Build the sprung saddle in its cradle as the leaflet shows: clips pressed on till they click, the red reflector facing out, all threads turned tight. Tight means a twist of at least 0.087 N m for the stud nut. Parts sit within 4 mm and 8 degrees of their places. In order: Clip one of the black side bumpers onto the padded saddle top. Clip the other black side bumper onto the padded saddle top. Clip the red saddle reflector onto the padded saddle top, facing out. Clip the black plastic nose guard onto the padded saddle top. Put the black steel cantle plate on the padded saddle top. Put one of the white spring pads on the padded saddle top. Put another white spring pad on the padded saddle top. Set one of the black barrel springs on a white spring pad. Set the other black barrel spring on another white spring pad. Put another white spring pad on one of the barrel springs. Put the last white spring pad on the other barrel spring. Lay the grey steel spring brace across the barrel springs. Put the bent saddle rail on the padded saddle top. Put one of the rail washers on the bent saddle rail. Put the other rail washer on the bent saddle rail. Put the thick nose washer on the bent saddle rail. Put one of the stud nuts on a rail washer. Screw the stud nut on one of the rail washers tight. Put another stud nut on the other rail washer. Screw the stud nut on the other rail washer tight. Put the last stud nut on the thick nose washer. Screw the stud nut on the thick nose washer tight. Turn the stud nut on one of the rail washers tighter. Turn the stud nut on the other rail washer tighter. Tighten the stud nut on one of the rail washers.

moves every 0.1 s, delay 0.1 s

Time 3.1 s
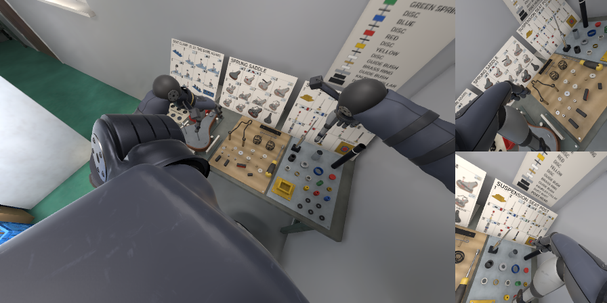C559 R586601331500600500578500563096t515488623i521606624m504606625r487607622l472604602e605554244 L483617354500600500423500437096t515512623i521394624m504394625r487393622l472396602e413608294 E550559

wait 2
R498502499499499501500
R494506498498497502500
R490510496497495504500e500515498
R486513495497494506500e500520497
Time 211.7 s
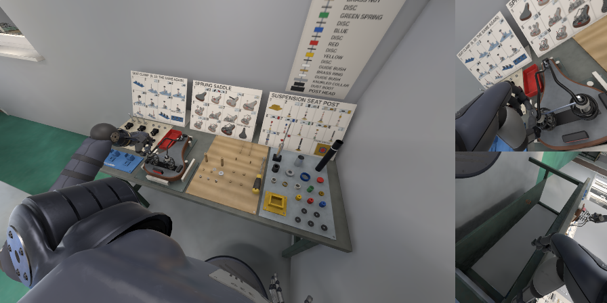C549 R559687247552530580415522548096t515488623i521606624m504606625r487607622l472604602e534609147 L411632366500600500489500401004t517467606i518440608m507456564r490458557l479459553e390603267 E532549

L500506500
hold
L500501500
hold
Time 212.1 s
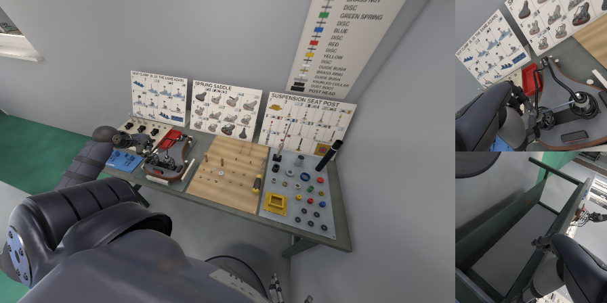C549 R559687247552530580415522548096t515488623i521606624m504606625r487607622l472604602e534609147 L411634366500600500489500401004t517467606i518440608m507456564r490458557l479459553e390603267 E532549

hold
Lt500499499i500503499
Lt500501500i500501500
Lt500502500i500498500
Lt500503501i500497500
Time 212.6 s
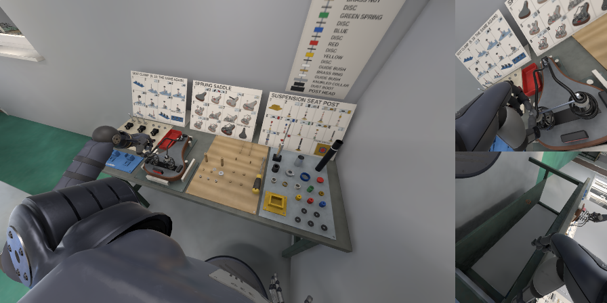C549 R559687247552530580415522548096t515488623i521606624m504606625r487607622l472604602e534609147 L411634366500600500489500401005t517468606i518441608m507456564r490458557l479459553e390603267 E532549

Lt500504500i500495500
Lt500502500
Lt500502500
Li499499500m500500503r500500502l500500502
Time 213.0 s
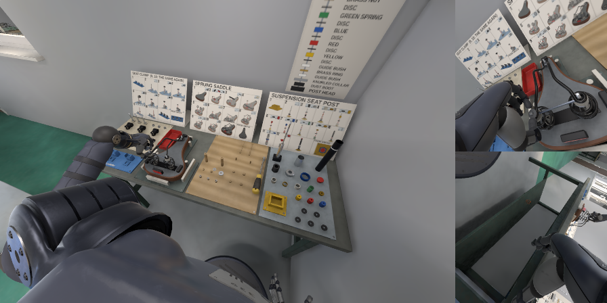C549 R559687247552530580415522548096t515488623i521606624m504606625r487607622l472604602e534609147 L411634366500600500489500401010t517471606i518436608m507456564r490458557l479459553e390603267 E532549

L500496500m500500506r500500504
L500490500m500500506r500501503l501503503
L505484500500499500500t500502500i500497500m500500506l501502503
L513480500m500500504r500500502l500501503
L526483500500498500500i500498500r500500502l500500502
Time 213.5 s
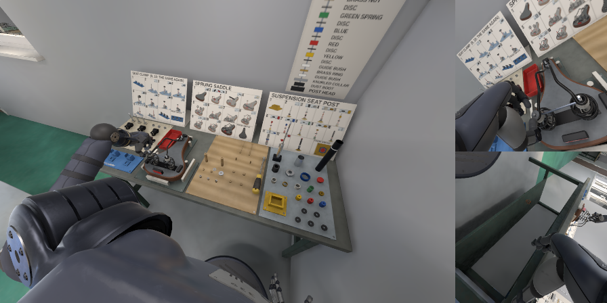C549 R559687247552530580415522548096t515488623i521606624m504606625r487607622l472604602e534609147 L412629366500600500490500400012t517472606i518434608m507456572r490459561l479462556e389602268 E532549

L540492499500497500500m500500502l500500502
L549501499500496500500r500500502l500500502
L553506499500495500500
L554510499500494500500r500500502
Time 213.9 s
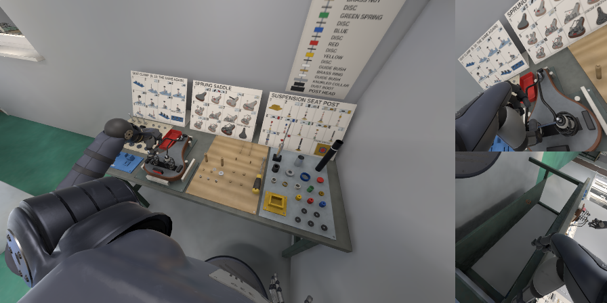C549 R559687247552530580415522548096t515488623i521606624m504606625r487607622l472604602e534609147 L429627366500600500495500400014t518473606i518433608m507456574r490459564l479461559e392604276 E532549

L553513499500494500500
L552515499500494499500r500501502
L552517499500494499500
L551520498500494500500
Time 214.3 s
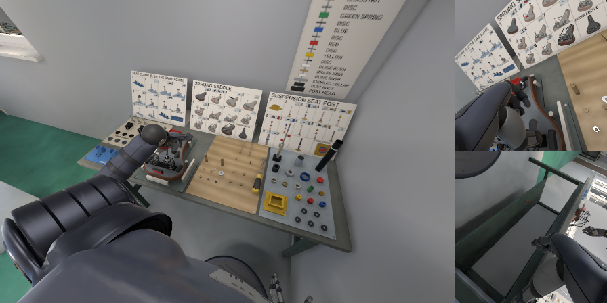C549 R559687247552530580415522548096t515488623i521606624m504606625r487607622l472604602e534609147 L452632365500600500504500400014t518473606i518433608m507456574r490460566l478461559e400609288 E532549

L549524498500494500500
L547527499500495499500
L545530499500495499500
L538532499500496500500
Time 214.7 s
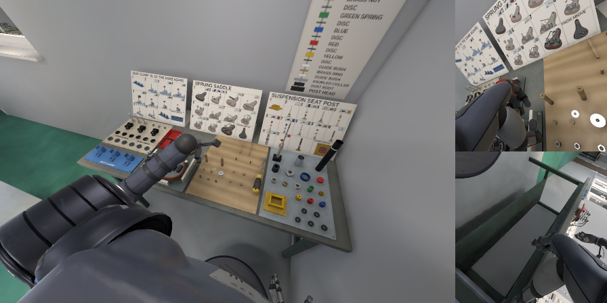C549 R559687247552530580415522548096t515488623i521606624m504606625r487607622l472604602e534609147 L473643365500600500513500401014t518473606i518433608m507456574r490460566l478461559e416619294 E532549

L529533499500496500500
L518530499
L509525499500498500500
L503516500
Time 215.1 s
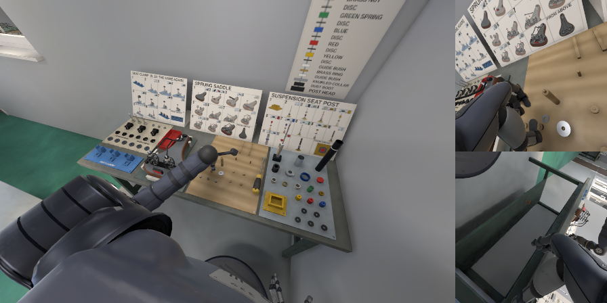C549 R559687247552530580415522548096t515488623i521606624m504606625r487607622l472604602e534609147 L483655364500600500518500402014t518473606i518433608m507456574r490460566l478461559e424624293 E532549

L501507500
L500501500
Le496498502
hold
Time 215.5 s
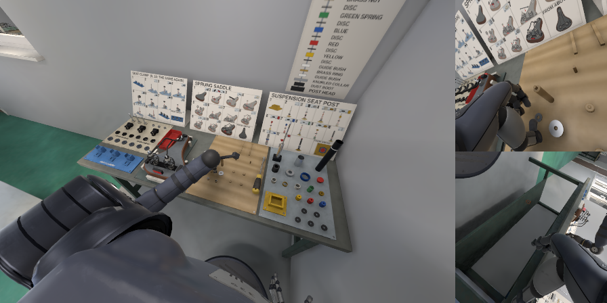C549 R559687247552530580415522547096t515488623i521606624m504606625r487607622l472604602e534609147 L484659364500600500519500402014t518473606i518433608m507456574r490460566l478461559e425625291 E532549

hold
hold
L499506500
L498512500
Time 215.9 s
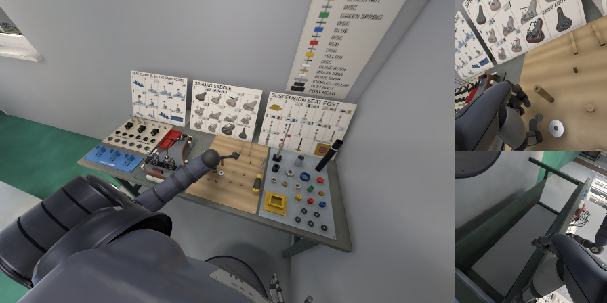C549 R559687247552530580415522548096t515488623i521606624m504606625r487607622l472604602e534609147 L484659364500600500519500402014t518473606i518433608m507456574r490460566l478461559e424624292 E532549

L499515500
L499514500
L500511499
L500508499
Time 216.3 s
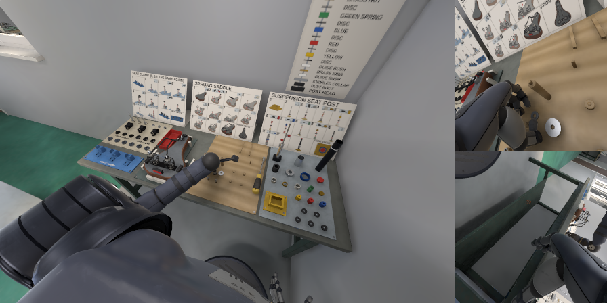C549 R559687247552530580415522548096t515488623i521606624m504606625r487607622l472604602e534609147 L484665365500600500519500402014t518473606i518433608m507456574r490460566l478461559e424625290 E532549

hold
hold
Lt500496500i500504500
Lt500495500i500505500
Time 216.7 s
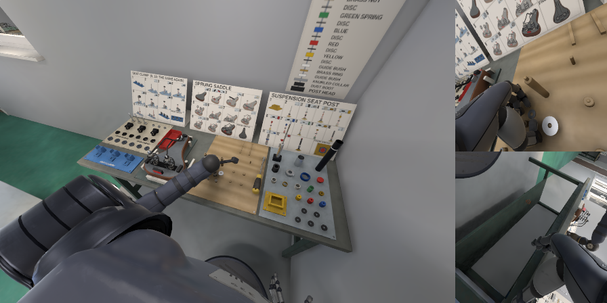C549 R559687247552530580415522547096t515488623i521606624m504606625r487607622l472604602e534609147 L484667364500600500519500402014t517473606i518433608m507456574r490460566l478461559e425625290 E532549

hold
Li501505500
Li501505500
Lt500499500i501505500
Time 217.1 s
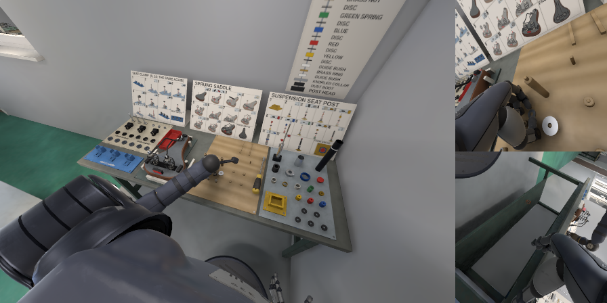C549 R559687247552530580415522548096t515488623i521606624m504606625r487607622l472604602e534609147 L484667364500600500519500402006t518468606i518439608m507456574r490460566l478461559e425625290 E532549

Lt500497500i500505500
Lt500500499i500501499r500500499
Lt500497498i500503498m500500497r500500497l501499498
hold
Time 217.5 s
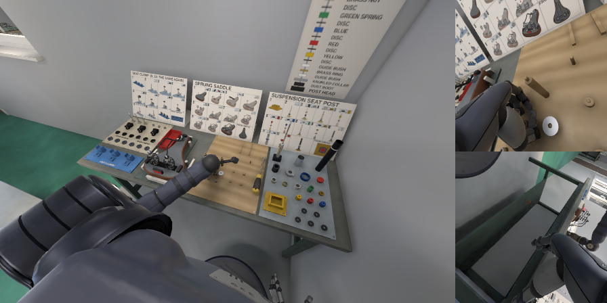C549 R559687247552530580415522548096t515488623i521606624m504606625r487607622l472604602e534609147 L484667364500600500519500402005t517469607i518441608m507456574r490460566l478461559e424625290 E532549

Lt501495498i501504498m500500497r500500497l501499497
Li501505498m500500497r500500497
Lt500496498m500500497l500500498
Lm500500497r500500497l500500498
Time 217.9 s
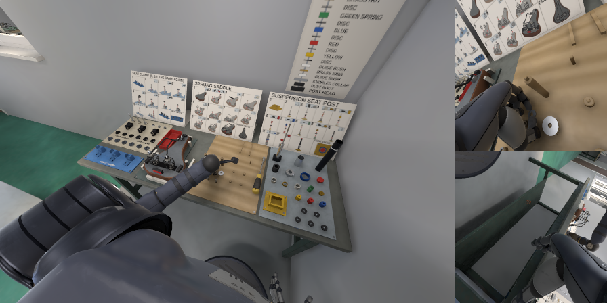C549 R559687247552530580415522548096t515488623i521606624m504606625r487607622l472604602e534609147 L484667364500600500519500402004t518468607i518441608m507456570r491460562l479460556e425625290 E532549

Lm500500497l500500498
hold
L500497500m500500497r499499498l500499498
L500492500500501499500
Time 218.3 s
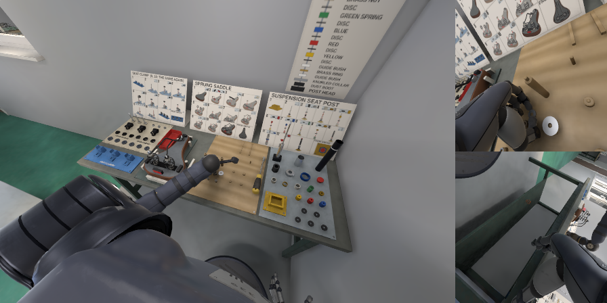C549 R559687247552530580415522548096t515488623i521606624m504606625r487607622l472604602e534609147 L484666364500600500519500402004t518468607i518441608m507456566r491460559l479460554e425625290 E532549

L499485500500502499500
L497481500500503500500
L491475499500505500500m500499499r500498499
L483470498500508500500
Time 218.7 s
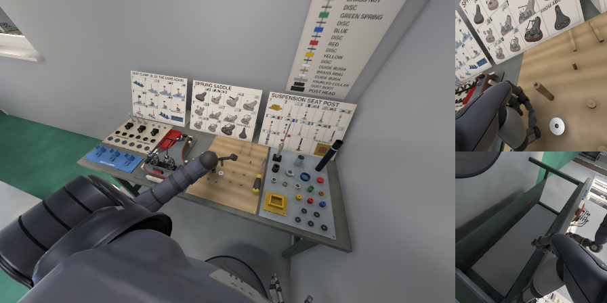C549 R559687247552530580415522548096t515488623i521606624m504606625r487607622l472604602e534609147 L482658364501600500514500401004t518468607i518441608m507456565r490459558l478459553e421623291 E532549

L472467498500512500500
L465467497500515500500
L461469496500517500500
L460472495500517500500
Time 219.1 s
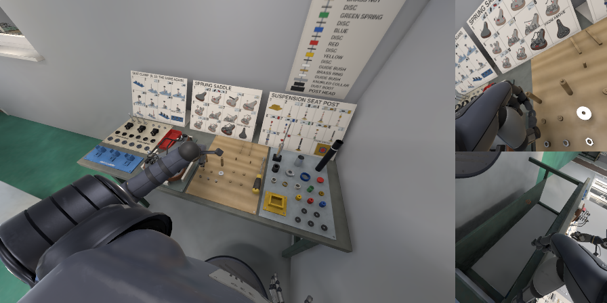C549 R559687247552530580415522547096t515488623i521606624m504606625r487607622l472604602e534609147 L468645363501600500493500400005t518468607i518441608m507455564r490458557l479459552e402611290 E532549

L459475495499517500500
L458477496499518500500
L457478496500517500500
L456480496501516500500
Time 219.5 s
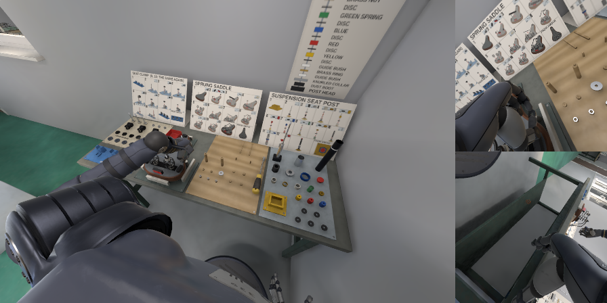C549 R559687247552530580415522547096t515488623i521606624m504606625r487607622l472604602e534609147 L453635361501600500470500404005t518468607i518441608m507455564r490458557l479459552e389597284 E532549

L459484496500513500500
L465488497500510500500
L474495498500507500500
L482500499500504501500
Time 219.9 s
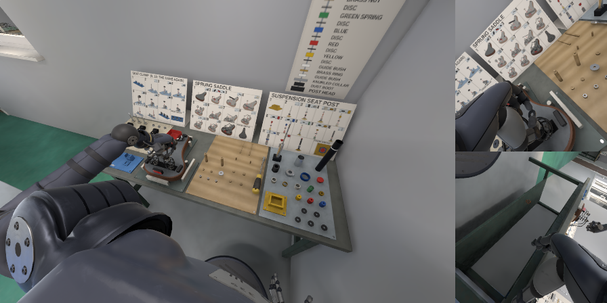C549 R559687247552530580415522548096t515488623i521606624m504606625r487607622l472604602e534609147 L435629360501600501453501412005t518468607i518441608m507455564r490458557l479459552e382589271 E532549

L490502499
hold
hold
hold
hold
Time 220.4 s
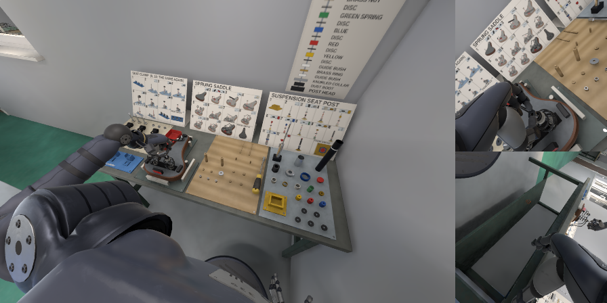C549 R559687247552530580415522548096t515488623i521606624m504606625r487607622l472604602e534609147 L433630359500600500452500412005t518468607i518441608m507455564r490458557l479459552e382589269 E532549

L501501501499501500500
L501503501
L500505500
L500506500
L500506500
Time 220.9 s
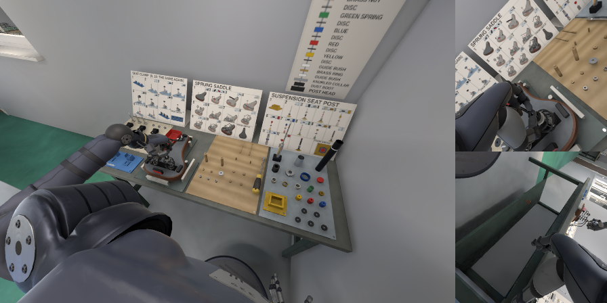C549 R559687247552530580415522548096t515488623i521606624m504606625r487607622l472604602e534609147 L433631360500600499451500413005t518468607i518441608m507455564r490458557l479459552e382589270 E532549

L500506500
L500505500
L500503500
hold
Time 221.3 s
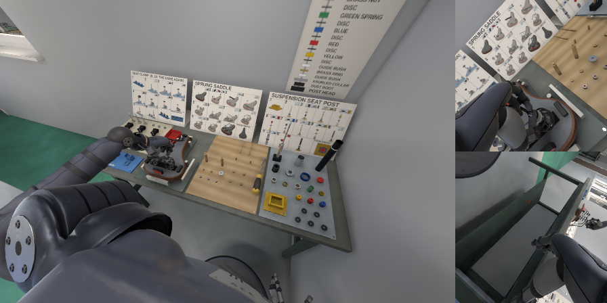C549 R559687247552530580415522548096t515488623i521606624m504606625r487607622l472604602e534609147 L433633360500600499451500413005t518468607i518441608m507455564r490458557l479459552e382590270 E532549

hold
Lt500498499i501503499
Lt500501500i500501500
Lt500502500i500498500
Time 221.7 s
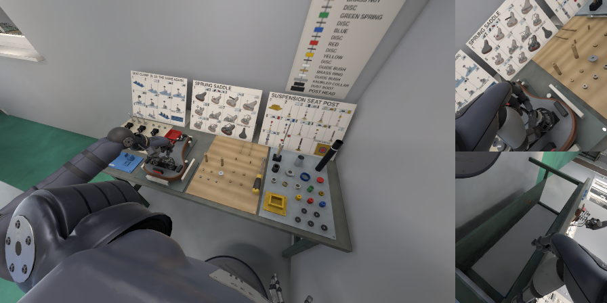C549 R559687247552530580415522547096t515488623i521606624m504606625r487607622l472604602e534609147 L433633360500600500451500413005t518468607i519441608m507455564r490458557l479459552e382590270 E532549

Lt500503501i499497500
Lt500504500i499495500
Lt500504501
Lt500504500i500497500m500500501
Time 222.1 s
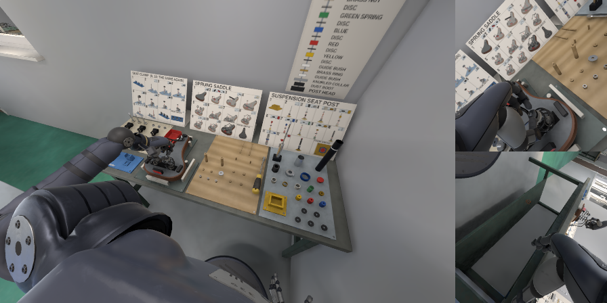C549 R559687247552530580415522548096t515488623i521606624m504606625r487607622l472604602e534609147 L433634360500600499451500413011t518472607i518437608m507455564r490458557l479459552e382590270 E532549

Lt500500499i500498500m500501505r500500503l500500502
L500497500m500500506r500500504l500501503
L500491500m500500506r500501504
L505488500500498500500t499505500i499494499m500501505r500500503
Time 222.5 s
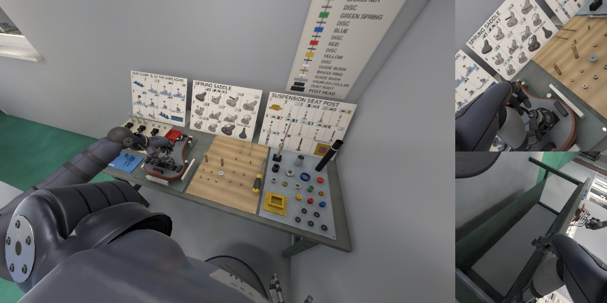C549 R559687247552530580415522548096t515488623i521606624m504606625r487607622l472604602e534609147 L433632360500600500451500413012t518472606i518435608m507456570r490458561l478460555e382589270 E532549

L512490499500496500500r500500502l500500502
L522499499500492500500m500501503r500500502
L532512499500487500500r500500502
L537521498500484500500l500500502
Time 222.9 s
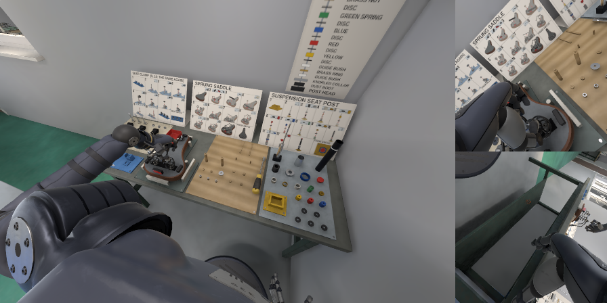C549 R559687247552530580415522548096t515488623i521606624m504606625r487607622l472604602e534609147 L442632359500600499462499407019t517477606i517429607m507457574r490458563l478460557e383591274 E532549

L537522498500483500500r500501501
L535521498500482500500r500501501
L532520498500481500500r500501501l501500501
L531519499500481500500r500501501
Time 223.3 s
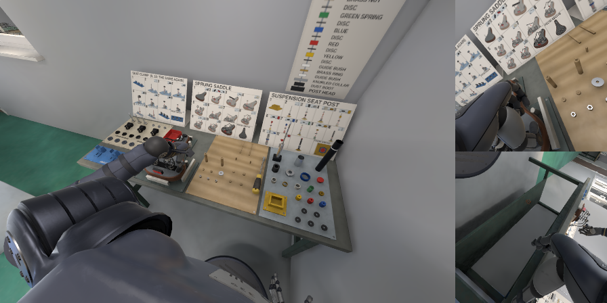C549 R559687247552530580415522548096t515488623i521606624m504606625r487607622l472604602e534609147 L455640358500600499484499401019t517477606i517429607m507457574r490459565l478460559e388598281 E532549

L532518499500482500500r500501501l501501501
L533518498500482500500
L533518498500482500500
L534518498500482500500
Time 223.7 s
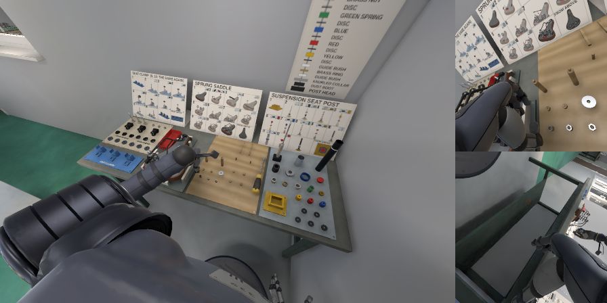C549 R559687247552530580415522548096t515488623i521606624m504606625r487607622l472604602e534609147 L470649358500600499515499401019t517477606i517429607m507457574r490460566l479461560e408617288 E532549

L536518498500482500500
L537516498500483500500
L536513498500486501500
L532509498500489501500
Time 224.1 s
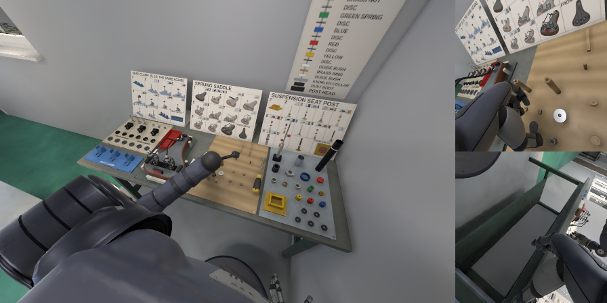C549 R559687247552530580415522548096t515488623i521606624m504606625r487607622l472604602e534609147 L484655357501600499537499407019t517477606i517429607m507457574r490460566l479461560e425626290 E532549

L525505499500492500500
L515502499500495500500
L506500499
hold
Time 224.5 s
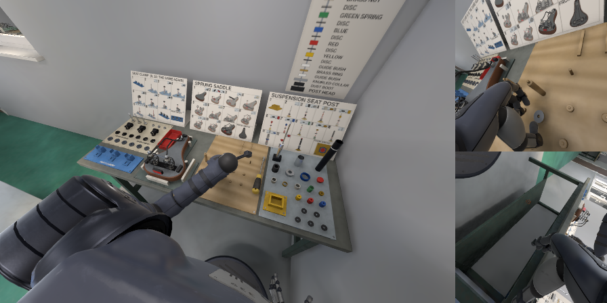C549 R559687247552530580415522548096t515488623i521606624m504606625r487607622l472604602e534609147 L493657356500600499547500412019t517477606i517429607m507457574r490460566l479461560e439630291 E532549

hold
L499505501
L499510502501500499500
L499514501e495500498
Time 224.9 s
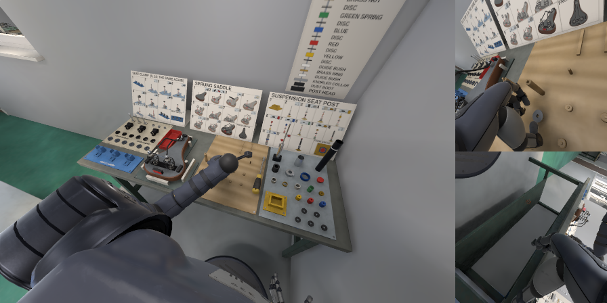C549 R559687247552530580415522548096t515488623i521606624m504606625r487607622l472604602e534609147 L493659357500600500547500412019t517477606i517429607m507457574r490460566l479461560e439630290 E532549

L499514500
L499511500
L500508500
hold
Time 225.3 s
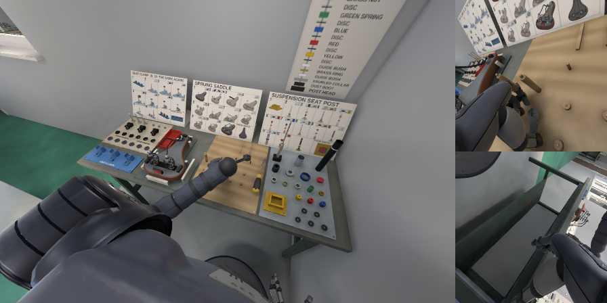C549 R559687247552530580415522548096t515488623i521606624m504606625r487607622l472604602e534609147 L493664357501600500547500411019t517477606i517429607m507457574r490460566l479461560e438630290 E532549

hold
Lt500496500i500504500
Lt500495500
Li501505500
Li501505501
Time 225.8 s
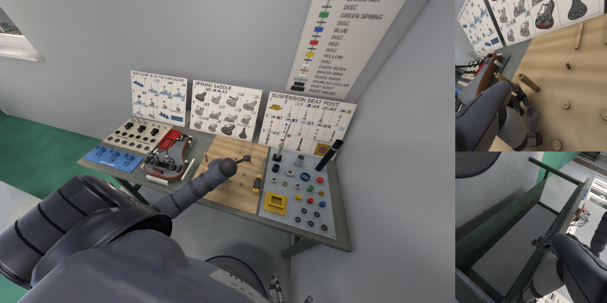C549 R559687247552530580415522547096t515488623i521606624m504606625r487607622l472604602e534609147 L493664357501600500547500411014t517474607i517432607m507457574r490460566l479461560e438630289 E532549

hold
Lt500498500i500505500
Lt500502499i500501499
Lt501498498i501504497m500500499r500500499l500500499
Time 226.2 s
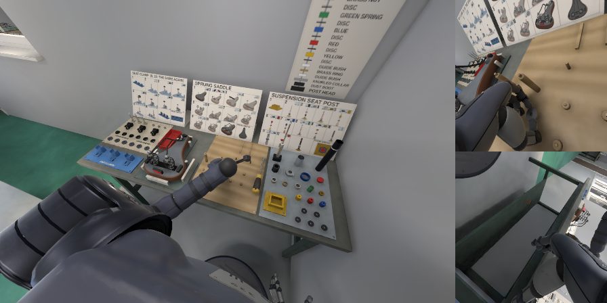C549 R559687247552530580415522548096t515488623i521606624m504606625r487607622l472604602e534609147 L493664357501600500547500412011t517473607i518436608m507457574r490460566l479461560e438630290 E532549

Lt501493497i501507496m500500497r500500497l500500497
Lt501493498i501506498l501500497
Lt499497499i500504499m500500497r500500497
Lm500500497r500500497l501499497
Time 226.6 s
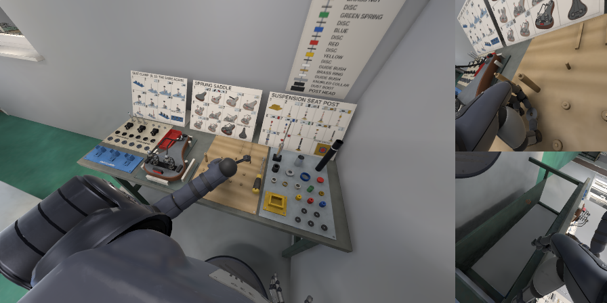C549 R559687247552530580415522548096t515488623i521606624m504606625r487607622l472604602e534609147 L493664357501600500547500411011t518472607i518436608m507457572r490460563l479461557e438630290 E532549

Lm500500497
Lm500500497r500500497
Lm500500497r500500497l500500498
hold
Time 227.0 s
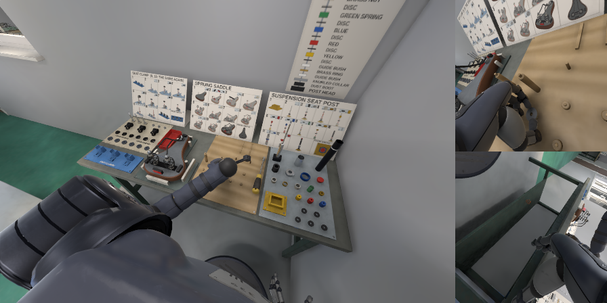C549 R559687247552530580415522548096t515488623i521606624m504606625r487607622l472604602e534609147 L493664357501600500547500412011t517472607i518436608m507457568r490460560l479460554e438630290 E532549

L500496500t500498498m500500497r500499498l500500498
L500491501
L498484503
L495480506500499500500m500499498r499499499l500499499
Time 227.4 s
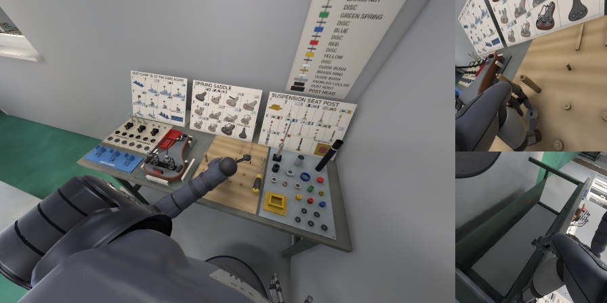C549 R559687247552530580415522548096t515488623i521606624m504606625r487607622l472604602e534609147 L493662357501600500547500412011t518472607i518436608m507457565r491459558l479460552e438629291 E532549

L488477514
L481475523500498500500
L474477532500497500500t499498498m500499499r500499499l500499499
L469480536500496500500e489487521
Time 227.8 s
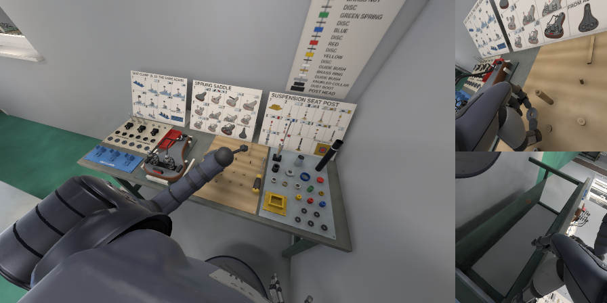C549 R559687247552530580415522548096t515488623i521606624m504606625r487607622l472604602e534609147 L486652365501600500549500413011t518472607i518436608m507456563r490459557l478459552e436627297 E532549

L466482538500496500500e487486521
L464484538500495500500e488486519
L463487538500495500500
L462488537500495501500
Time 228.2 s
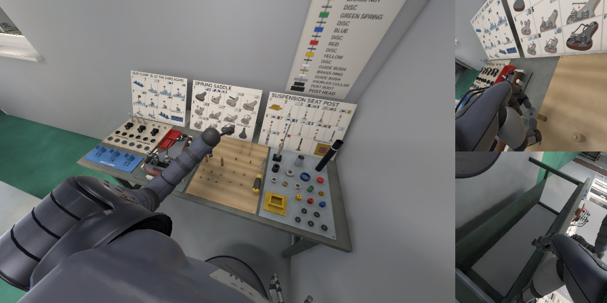C549 R559687247552530580415522547096t515488623i521606624m504606625r487607622l472604602e534609147 L474645379501600500554499416011t517472606i517436608m507455563r490458556l478458551e432622303 E532549

L460490535501496501500i501506497r500499500
L459492534501496500500t499496498i501507497
L458495533500496500500i501508496
L458496531501496500500t500494497
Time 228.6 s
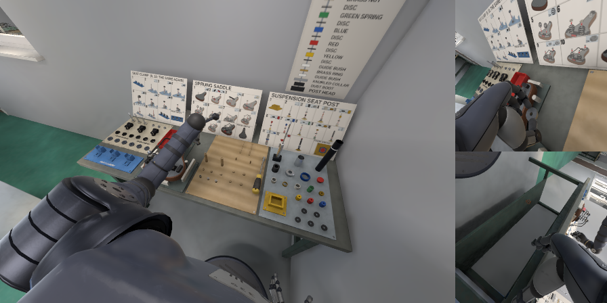C549 R559687247552530580415522547096t515488623i521606624m504606625r487607622l472604602e534609147 L455641396501600500560499420011t517472607i517436608m507455563r490457556l478458551e427615311 E532549

L461500526501496500500t500493496i502509495e488487509
L467504521t500492496i502510495
L476509514500498500500
L486511508
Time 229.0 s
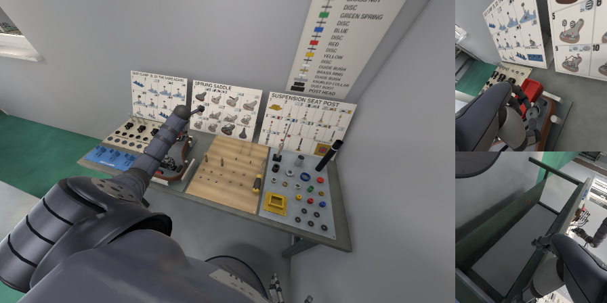C549 R559687247552530580415522548096t515488623i521606624m504606625r487607622l472604602e534609147 L439642407501600500563499423011t517472607i518436608m507455563r490457556l478458551e424611315 E532549

L494507504t500494496i502509495r500499499
Lt500497498i501506497
L500500499501500501500t500498498i501505497
hold
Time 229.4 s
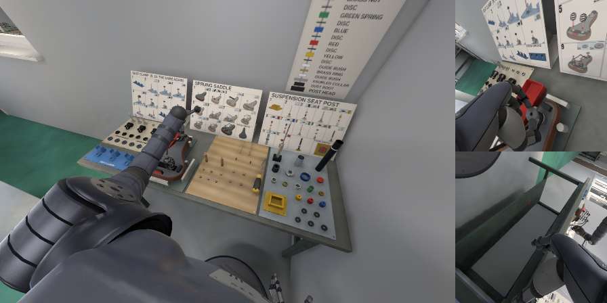C549 R559687247552530580415522548096t515488623i521606624m504606625r487607622l472604602e534609147 L436644408501600500564499423011t517472607i518436608m507455563r490457556l478458551e423611314 E532549

hold
hold
L501501499
L501503499
L501505500
